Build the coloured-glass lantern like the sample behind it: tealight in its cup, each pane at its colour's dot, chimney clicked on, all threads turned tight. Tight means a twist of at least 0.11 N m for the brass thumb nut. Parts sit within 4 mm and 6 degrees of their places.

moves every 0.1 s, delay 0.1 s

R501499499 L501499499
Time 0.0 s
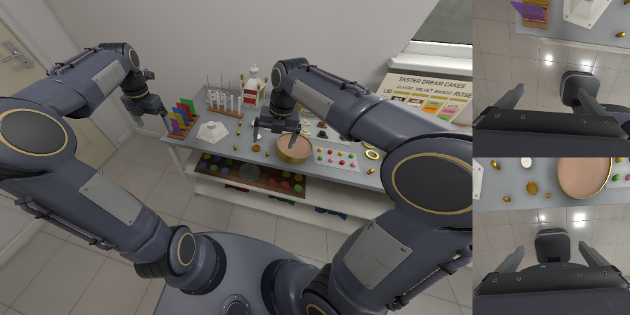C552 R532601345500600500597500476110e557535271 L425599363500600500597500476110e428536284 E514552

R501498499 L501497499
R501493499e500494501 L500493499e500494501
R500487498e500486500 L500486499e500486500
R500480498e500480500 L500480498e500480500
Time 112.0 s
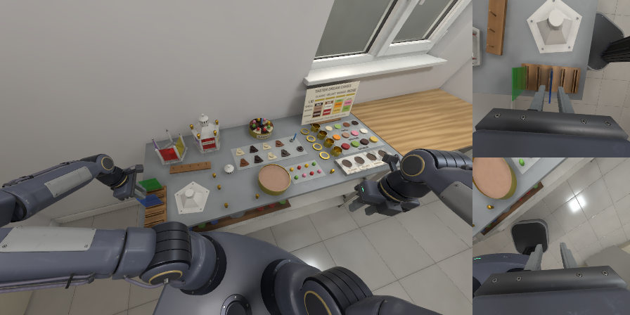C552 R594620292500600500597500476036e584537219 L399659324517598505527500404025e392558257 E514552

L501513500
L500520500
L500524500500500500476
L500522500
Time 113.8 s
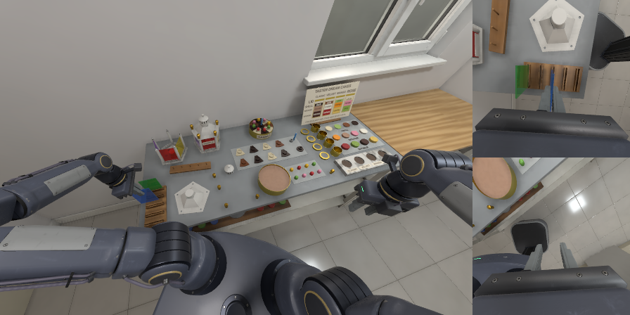C552 R594621292500600500597500476036e584537219 L396656326517599505527500404004e392559257 E514552

L457449525e497503509
L454452527500499500500e492507516
L456457525e490510520
L461462522
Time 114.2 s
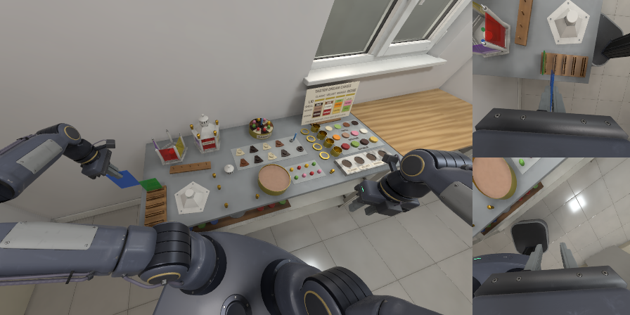C552 R594621292500600500597500476036e584537219 L379636337517598505528500404004e392559260 E514552

L473473515
L483482510
L492491504
hold
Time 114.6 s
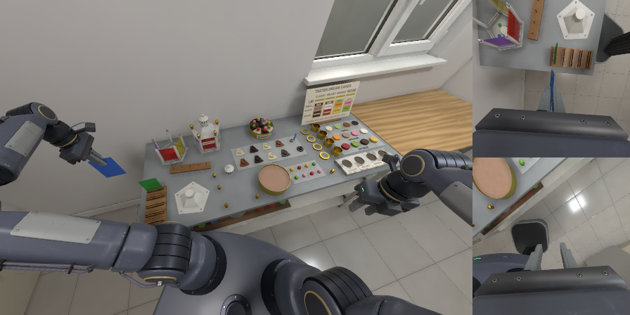C552 R594620292500600500597500476036e584537218 L369626343517598505528500404004e389562267 E514552

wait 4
L501499499
hold
hold
B498501497
L501499499 B494505490
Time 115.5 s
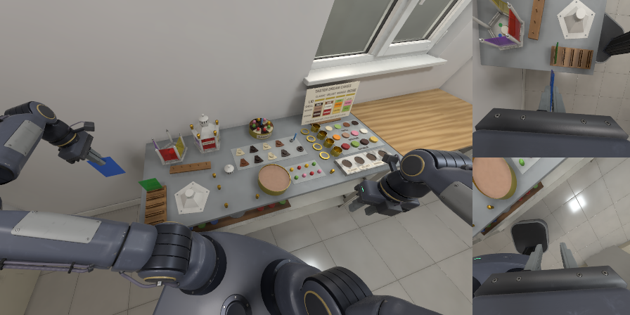C552 R594620292500600500597500476036e584537219 L369626343517598505528500404004e389562268 E514552

B487512478
B479519466
B472525455
B466531444
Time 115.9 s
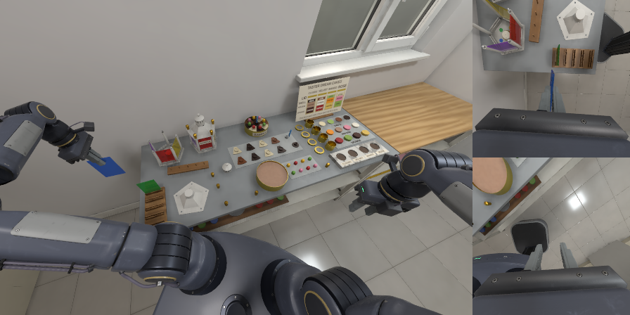C552 R594621292500600500597500476036e586537220 L368626342517599505528500404004e389562266 E514552

B463535437
B459540428
B456543424
B453545419
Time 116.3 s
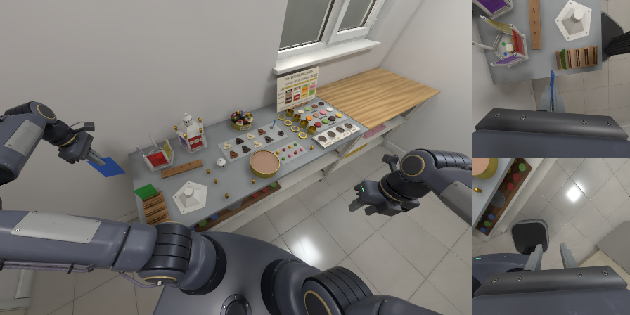C552 R594621292500600500597500476036e587537223 L369626342517598505528500404004e390562266 E514552

B452547417
B453547417
B454546420
B455543422
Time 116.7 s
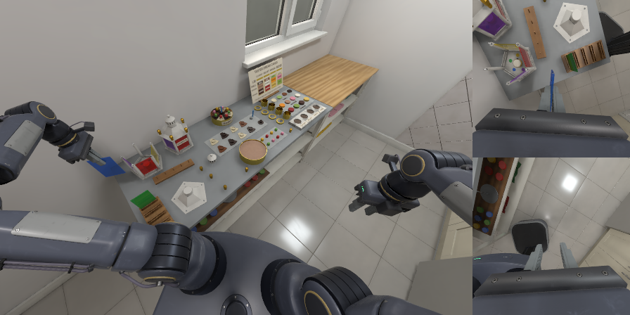C552 R594620292500600500597500476036e588537223 L369626343517598505528500404004e391562267 E514552

B458540427
B462537434
B467531444
B472526453
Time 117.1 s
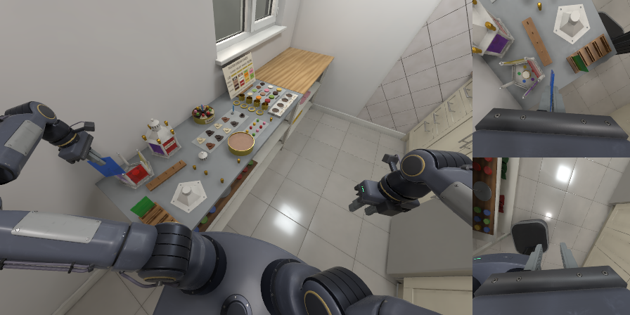C552 R594620292500600500597500476036e587537222 L369626343517598505528500404004e391562268 E514552

B478519463
B485513476
B493506488
hold
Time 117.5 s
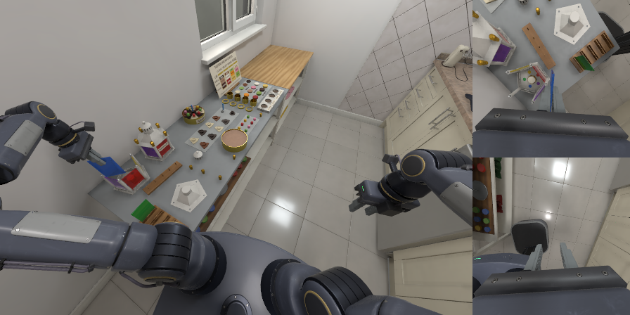C552 R595620292500600500597500476036e585537219 L369626343517598505528500404004e390562268 E514552

hold
hold
hold
L494499502500494500500
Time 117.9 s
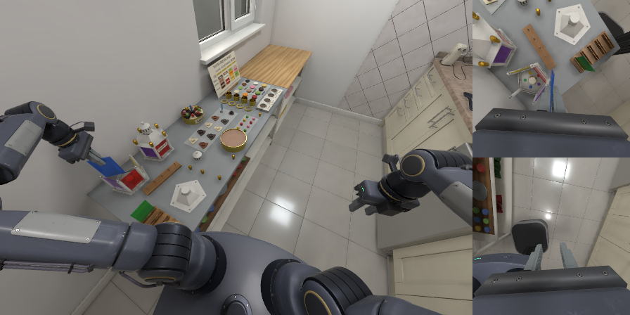C552 R594620292500600500597500476036e584537218 L369626342517598505528500404004e389562268 E514552

L487500507500486500500
L475501515500473500500
L463501521500462500500
L454501526501453500500
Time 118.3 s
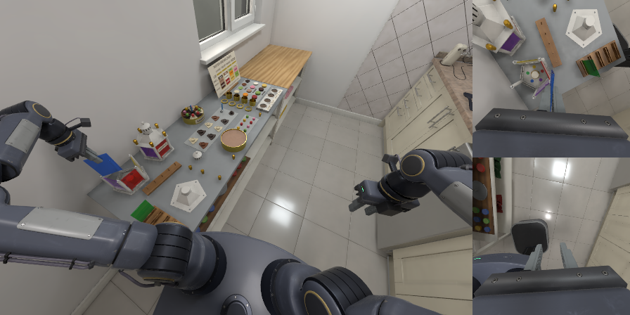C552 R594620292500600500597500476036e584537219 L361626347515598509552499415004e388564271 E514552

L452503527501450501500e491521530
L452507526500449501500e492525534
L454512524500451501500e494527536
L466517518500459501500
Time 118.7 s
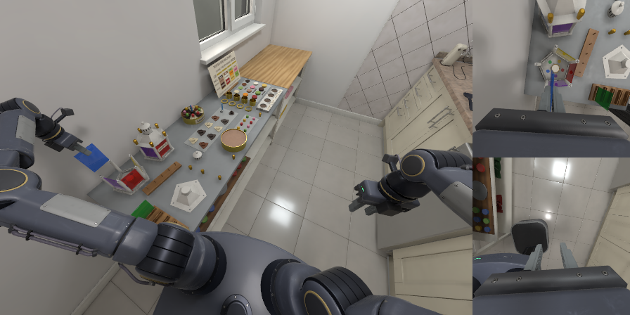C552 R594620292500600500597500476036e584537218 L342629358506598516595499468004e385572283 E514552

L480519510500469501500
L491517503500481501500
L498511500
L500505499501499500500
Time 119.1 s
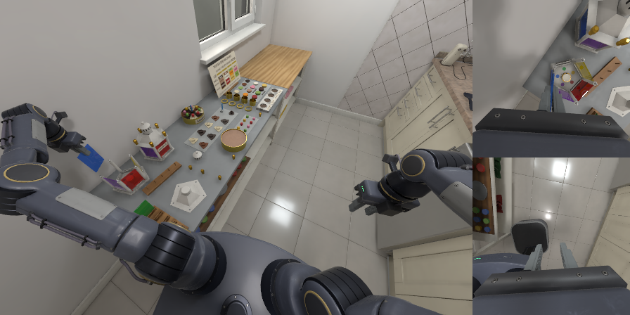C552 R594620292500600500597500476036e584537218 L334636362499599517600500506004e384579291 E514552

L501501499
hold
hold
hold
hold
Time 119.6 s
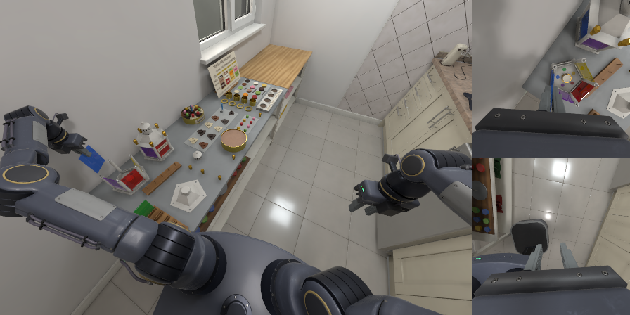C552 R594620292500600500597500476036e584537218 L334637362499598518600500506004e383579290 E514552

hold
L501498499
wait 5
L501504499
L501510499
L501521498499500500500
L502528498
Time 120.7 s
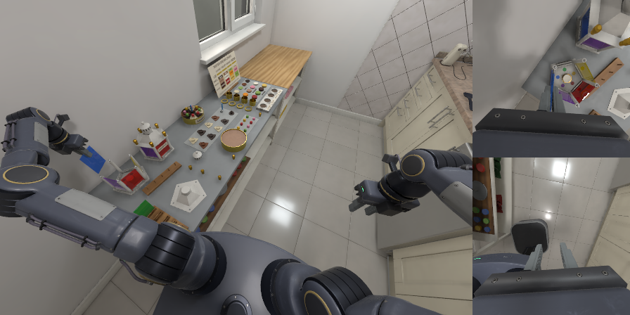C552 R594620292500600500597500476036e584537218 L334639362499598518600500506004e383580290 E514552

L505534499
L507536499
L506535499e493514495
L505534499
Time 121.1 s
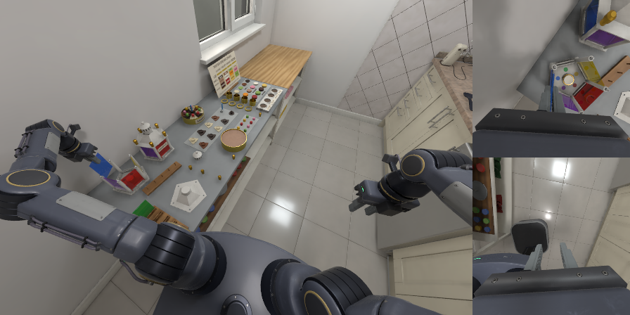C552 R594620292500600500597500476036e584537218 L335653362499599517600500506004e381583289 E514552

L503526499
L501517499
L501507499
L501501499
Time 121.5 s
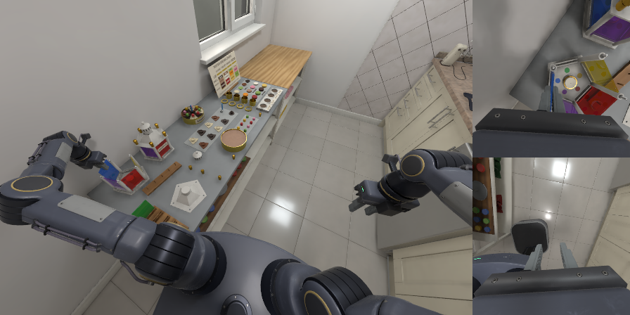C552 R594620292500600500597500476036e584537218 L336665362499599517600500506004e379588289 E514552

hold
hold
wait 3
L501501499
L501503499
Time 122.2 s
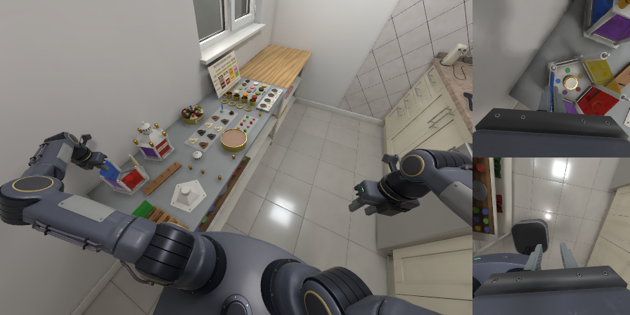C552 R594620292500600500597500476036e584537218 L336665362499599517600500506004e379589289 E514552

L501507499
L501510499
L501511499
L501508499
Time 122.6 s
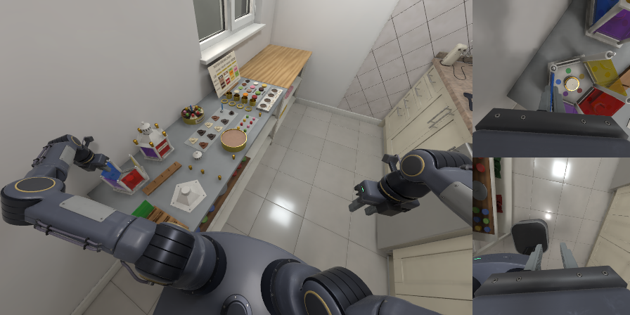C552 R594620292500600500597500476036e584537218 L337669362499599517600500506004e379590289 E514552

L501504499
hold
L501499499
hold
L501499499500500500521
hold
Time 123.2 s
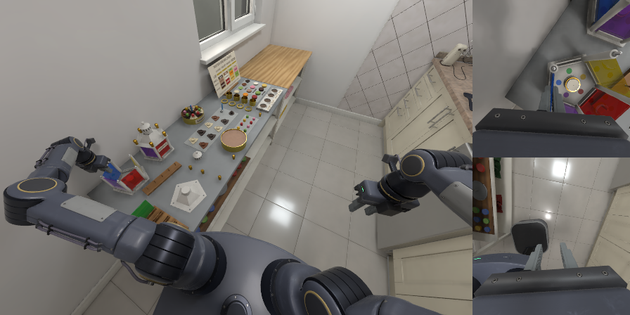C552 R594620292500600500597500476036e584537218 L337671362499599517600500506004e378591289 E514552

hold
hold
hold
hold
L500497499
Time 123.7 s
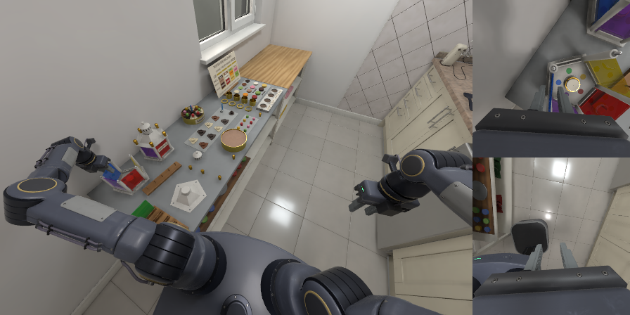C552 R594621292500600500597500476036e584537218 L337671362499599517600500506025e378591289 E514552

L500492499
L501484500
L501470499
L503459498
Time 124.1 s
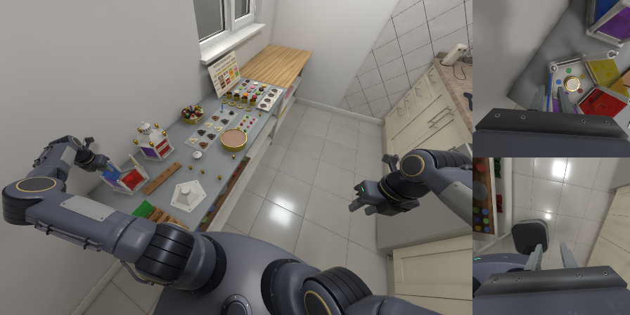C552 R594620292500600500597500476036e584537218 L336669362499599517600500506025e379590289 E514552

L510457490500502500500
L522466481500505500500e507468474
L535477470500509500500e510462462
L546487462501512500500e514459456
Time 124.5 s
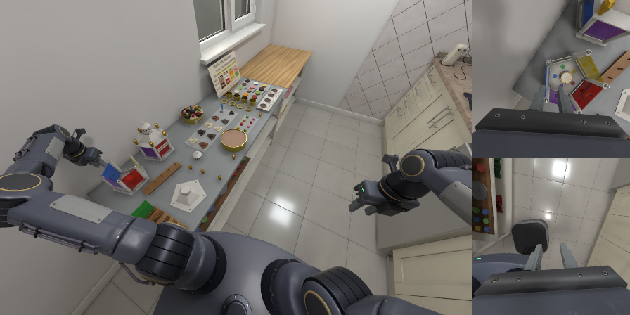C552 R594620292500600500597500476036e584537218 L340653358499599517600500503025e381579283 E514552

L553494456500514499500e520458456
L554498456500515499500e523463461
L554499456500516499500e527465465
L553499456500516500500
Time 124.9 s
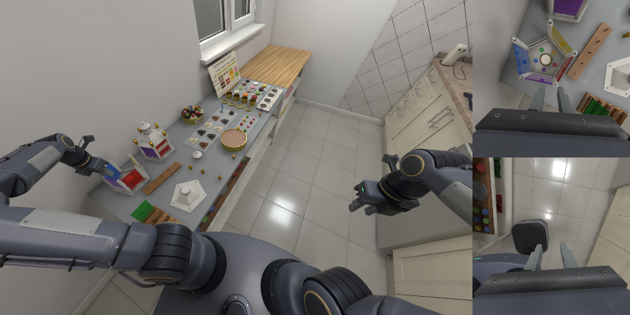C552 R594620292500600500597500476036e584537219 L360650343502598517599500484025e389562267 E514552

L549499459500515499500e537464481
L546499463500514499500e549458502
L543502466500512499500e561454525
R501500500 L544506464500511499500e566459536
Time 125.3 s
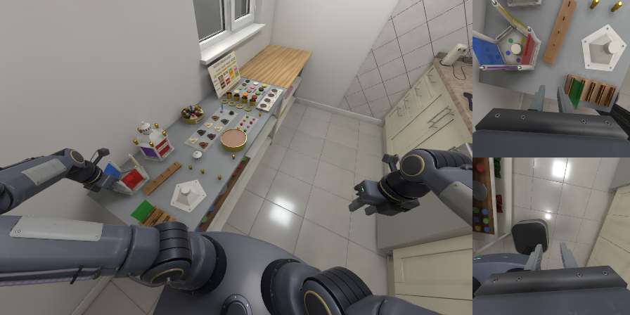C552 R594620292500600500597500476036e584537219 L380650326506598517593500464025e404546260 E514552

L538511468500509500500e549476528
L525516479500506500500e517493510
L513519488500504500500e493503499
L505516496e484506496
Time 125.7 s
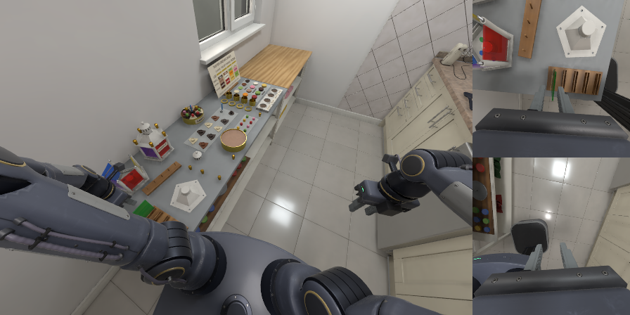C552 R594621292500600500597500476036e584537219 L394654314508599515588501453025e423535270 E514552

L501510499e488505497
L500504500
hold
hold
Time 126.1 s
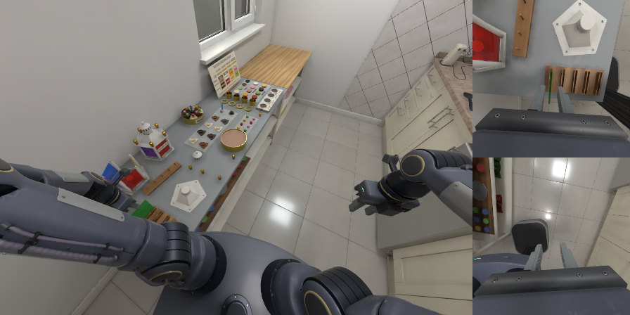C552 R594621292500600500597500476036e584537219 L396659313508598515587500451025e419537269 E514552

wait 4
L499500500
hold
hold
hold
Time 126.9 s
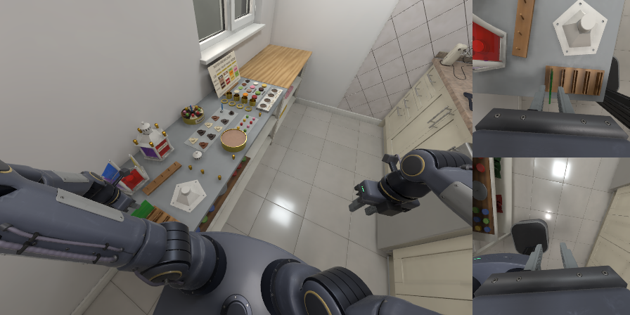C552 R594620292500600500597500476036e584537219 L395659313508598515587500451025e418538269 E514552

L500506499500499500500
L499513499
L499521500500499499500e477513501
L499525500500499499476
L500522500500500500500
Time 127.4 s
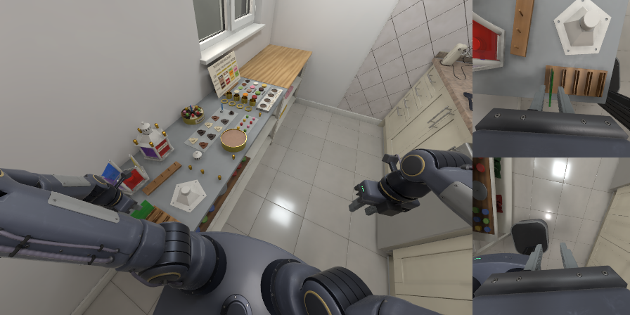C552 R594620292500600500597500476036e584537219 L395664313509598515588500453025e413541268 E514552

L501515499
L501507499
hold
hold
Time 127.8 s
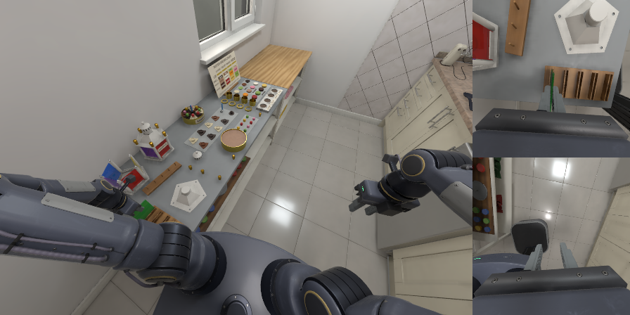C552 R594620292500600500597500476036e584537219 L395671313509598515588500452004e406545270 E514552

hold
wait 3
L500495500
L500486500500498500500
L499470500500492500500
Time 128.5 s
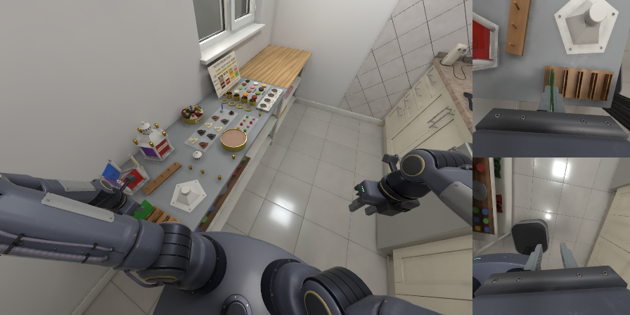C552 R594620292500600500597500476036e584537219 L395670313509598515588499453004e407544269 E514552

L497456502500484500500e552471508
L491446512500472500500
L483443524501462500500
L475450533501458500500
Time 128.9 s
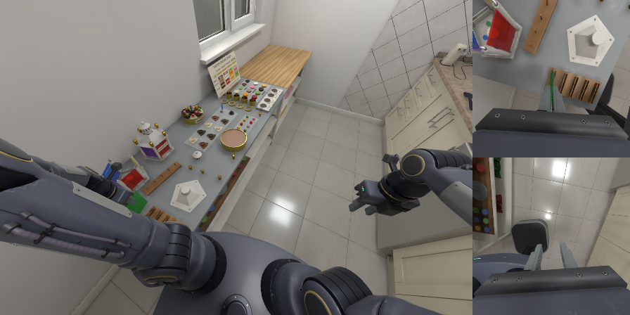C552 R594620292500600500597500476036e584537219 L392651316504598517598500480004e425535272 E514552

L469459540501457500500
L467471543500460500500
L466478545500460500500
L466482545501460500500e460519510
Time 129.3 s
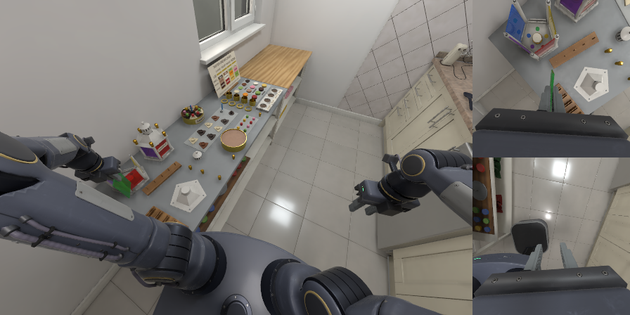C552 R594620292500600500597500476036e584537219 L380636332494599516593500537004e427534272 E514552

L463481549501457500500
L462480551501456500500
L461479552501454501500
L464481548501457501500
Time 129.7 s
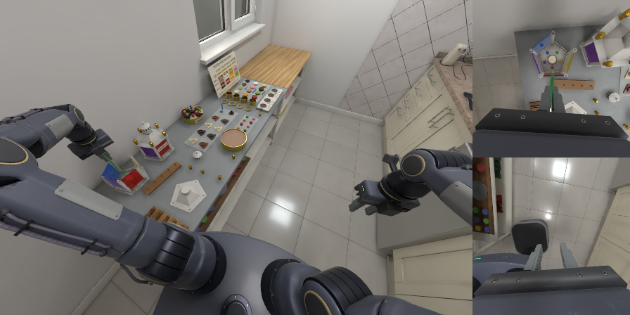C552 R594620292500600500597500476036e584537218 L365629352486599510556499583004e410544279 E514552

L467485545501461501500
L469490541501464500500
L473501535501467500500
L476513530501469501500
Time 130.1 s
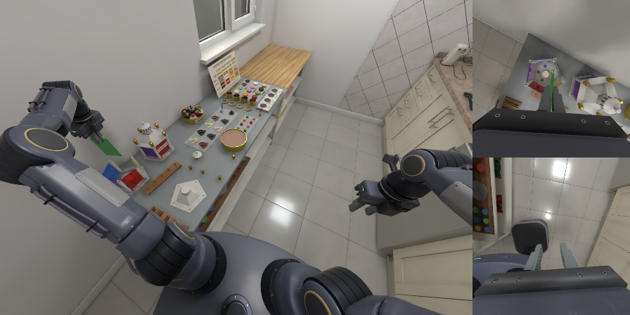C552 R594620292500600500597500476036e584537218 L352624371483599501505500600004e400559299 E514552

L481521524500473501500
L488522515500477501500
L493521507501483501500
L497515501501490501500
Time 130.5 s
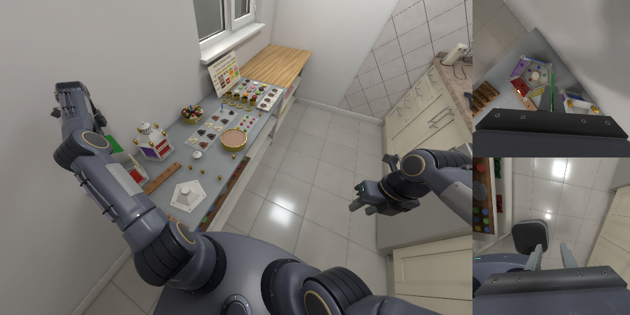C552 R594620292500600500597500476036e584537218 L346633379484598494468500595004e400579317 E514552

L499510499
L500504499
hold
hold
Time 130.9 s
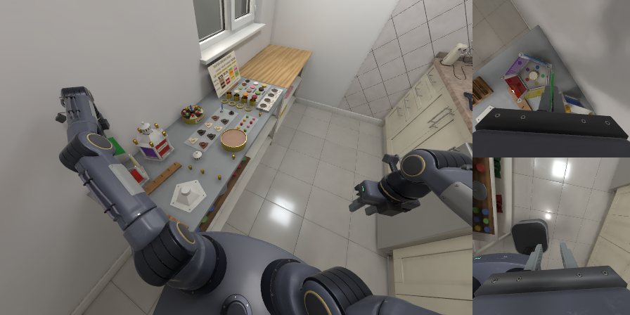C552 R594620292500600500597500476036e584537218 L345637380483598494463500593004e399582319 E514552

hold
hold
L501498498
L502497498
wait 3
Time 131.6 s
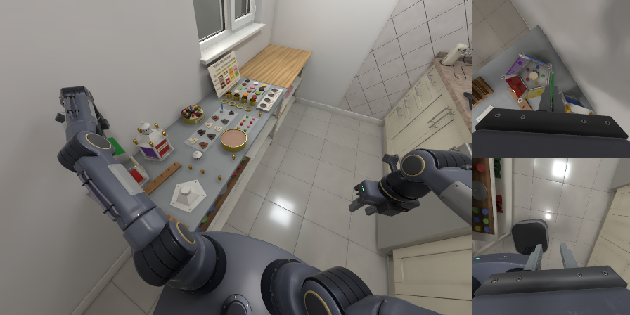C552 R594620292500600500597500476036e584537218 L345637380483598494463500593004e399582319 E514552

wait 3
L501504498
L501511498
L501520498
L502528498
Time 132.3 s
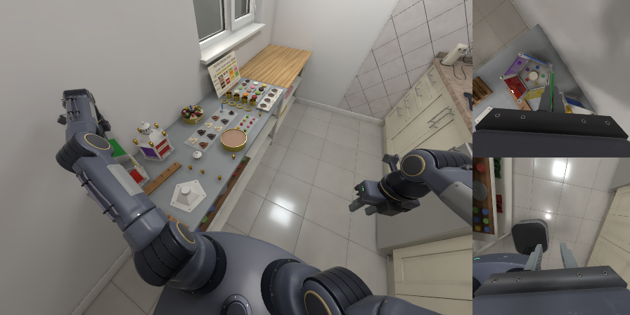C552 R594620292500600500597500476036e584537218 L345640380483598494463500593004e399582318 E514552

L503534496e491504492
L503535494
L503535494
L502534495
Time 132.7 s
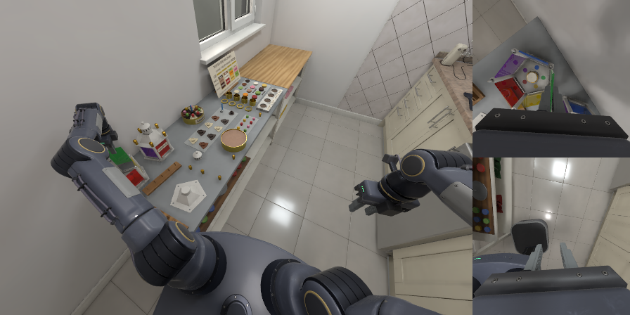C552 R594621292500600500597500476036e584537218 L346654378483598494463500593004e396583316 E514552

L501526497
L501516498
L502507499
L501501499
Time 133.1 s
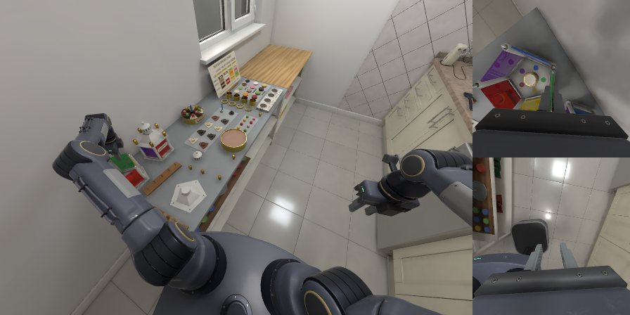C552 R594621292500600500597500476036e584537218 L347665377484598494463500593004e394586315 E514552

hold
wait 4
L501500499
L501503500
L500508500
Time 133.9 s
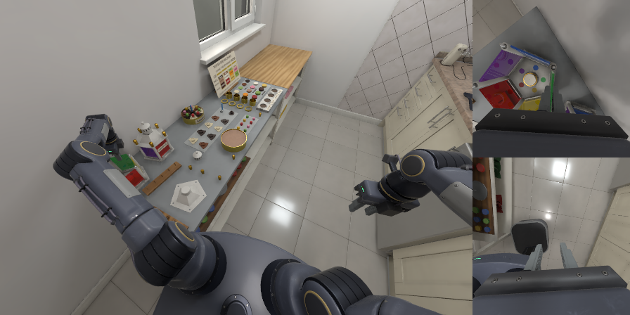C552 R594621292500600500597500476036e584537218 L347665378484598494463500593004e394587316 E514552

L500510499
L501510499
L501508499
hold
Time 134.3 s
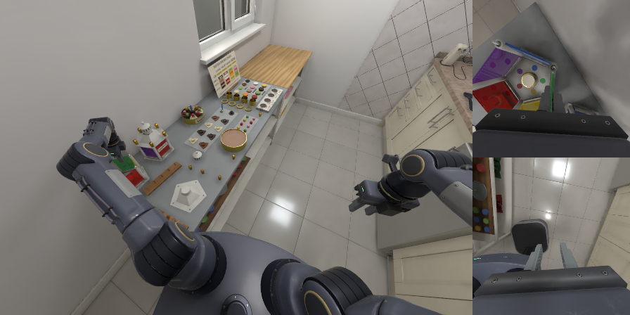C552 R594621292500600500597500476036e584537218 L347670378484598494463500593004e394589316 E514552

L500500499
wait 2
L501499499501500500521
hold
L500498499
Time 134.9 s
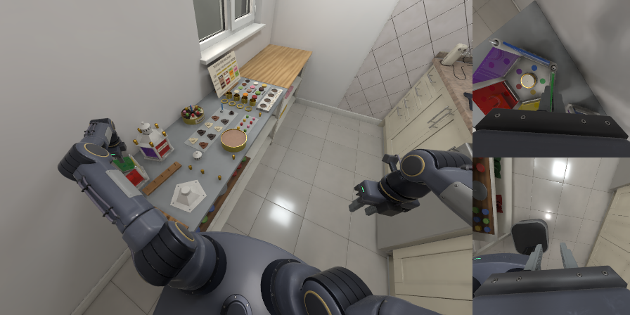C552 R594621292500600500597500476036e584537218 L346671378484598494463500593004e394590316 E514552

hold
hold
L501499499
L501495499
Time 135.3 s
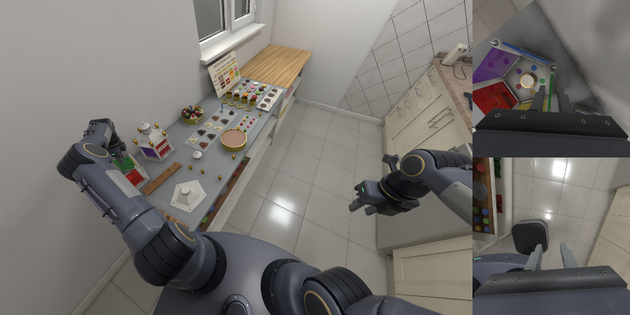C552 R594621292500600500597500476036e584537218 L346671378484599494463499593025e394589316 E514552

L501488499
L501475499500501500540
L501461498
L510456495500505500500
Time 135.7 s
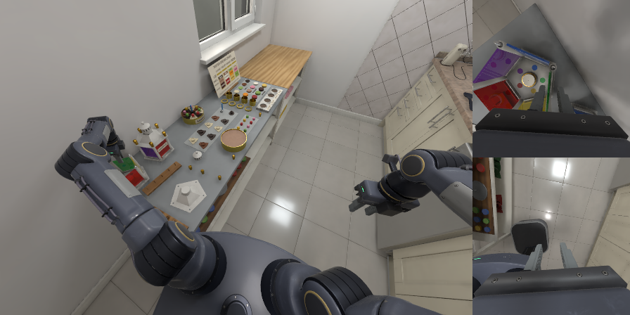C552 R594621292500600500597500476036e584537218 L347666378484599494464499593025e394587316 E514552

L525462489500511499500
L542479482500519498500e505454468
L556493476500526497500e506455463
L563505473500531497500
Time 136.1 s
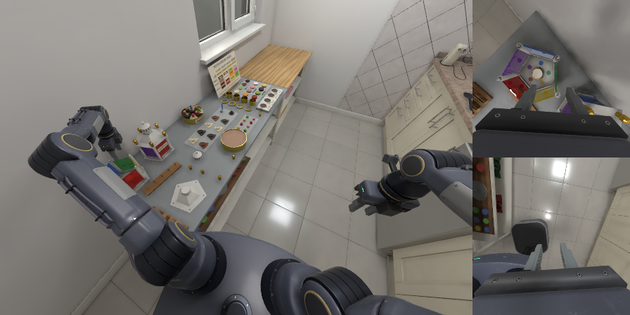C552 R594621292500600500597500476036e584537218 L353653375484599496474499596060e396571308 E514552

L568510472500535496500
L567511472499537495500
L567512472498539495500e509480479
L565512472498539496500e507486483
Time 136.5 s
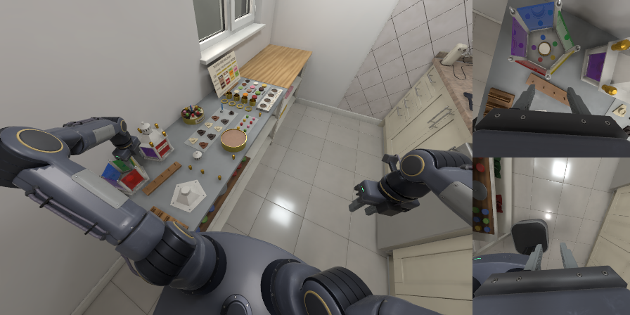C552 R594621292500600500597500476036e584537219 L382655363489599504525499597065e401557295 E514552

L566512472497540496500
L566511472497539496500
L566512471497537497500
L563514472497532498500e504498504
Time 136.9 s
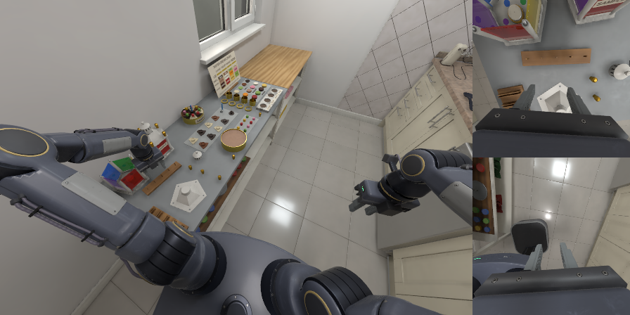C552 R594620292500600500597500476036e584537218 L408660352496600504573500568065e404551290 E514552

L560518473497528498500e500505512
L548522479497522498500
L531525486498515499500
L515523493499509499500
